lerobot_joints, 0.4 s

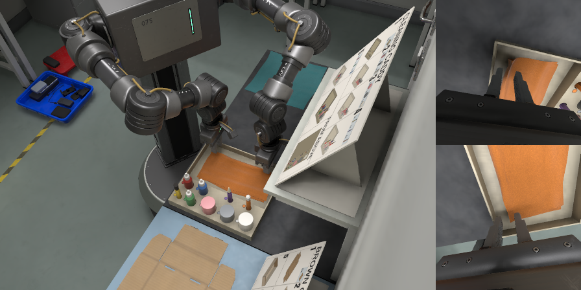R joints 91 -6 -112 108 -68 -6 -13, 377 13 53, 0 0 -100, 57 -82 0, 24. L joints 98 10 -126 89 -56 8 24, 540 125 53, 0 0 -100, 57 -82 0, 23. Torso joints 746. Base. Camera 1223 -306 1253, -56 22 -80, 45 89 -8
{"right_j1.pos": 91.0, "right_j2.pos": -5.7, "right_j3.pos": -112.1, "right_j4.pos": 107.6, "right_j5.pos": -68.2, "right_j6.pos": -5.7, "right_j7.pos": -12.7, "right_grip.pos": 22, "left_j1.pos": 97.7, "left_j2.pos": 10.2, "left_j3.pos": -125.8, "left_j4.pos": 89.5, "left_j5.pos": -55.6, "left_j6.pos": 8.0, "left_j7.pos": 23.9, "left_grip.pos": 21, "t1.pos": 746.4, "forward.pos": 0.0, "left.pos": 0.0, "turn_left.pos": 0.0}

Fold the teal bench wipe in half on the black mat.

{"right_j1.pos": 94.1, "right_j2.pos": -4.4, "right_j3.pos": -110.7, "right_j4.pos": 108.2, "right_j5.pos": -68.8, "right_j6.pos": -2.2, "right_j7.pos": -18.0, "right_grip.pos": 31, "left_j1.pos": 100.5, "left_j2.pos": 13.2, "left_j3.pos": -124.5, "left_j4.pos": 95.3, "left_j5.pos": -57.2, "left_j6.pos": 7.4, "left_j7.pos": 29.9, "left_grip.pos": 30, "t1.pos": 745.8, "forward.pos": 0.0, "left.pos": 0.0, "turn_left.pos": 0.0}
